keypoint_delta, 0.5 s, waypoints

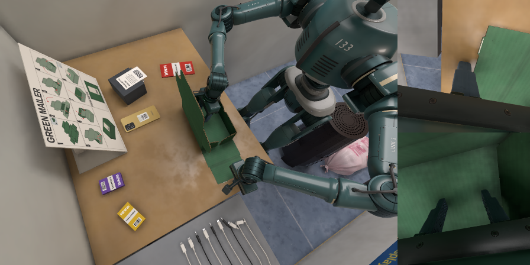R 73 750 431, -16 99 -7, -39 0 92, 59. L 203 754 127, 0 100 0, -38 0 93, 0. Base. Camera 766, 7 91 41, 100 -7 0

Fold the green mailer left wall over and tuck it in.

R500513501501500495497499504 L493498516497501506500501498 B500501500
